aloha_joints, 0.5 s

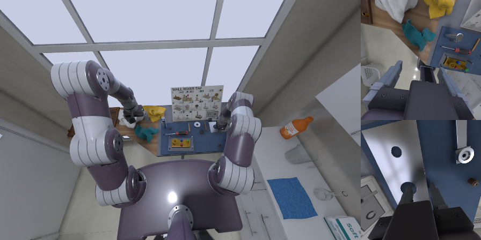R joints 23 67 25 70 0 18 69, 454 -353 36, 1 0 -100, -100 3 -1, 44. L joints 4 30 6 113 0 31 -5, 430 215 289, 0 0 -100, 0 -100 0, 94. Torso joints 928. Base. Camera 13 -7 920, 53 -5 -84, -9 -100 0
[0.074, 0.518, 0.111, 1.970, 0.006, 0.545, -0.079, 1.00, 0.394, 1.162, 0.432, 1.221, -0.001, 0.318, 1.204, 0.47, 0.928, 0.000, 0.000, 0.000]

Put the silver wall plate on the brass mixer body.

[0.074, 0.518, 0.111, 1.970, 0.005, 0.546, -0.079, 1.00, 0.393, 1.200, 0.430, 1.193, 0.001, 0.306, 1.204, 0.47, 0.928, 0.000, 0.000, 0.000]
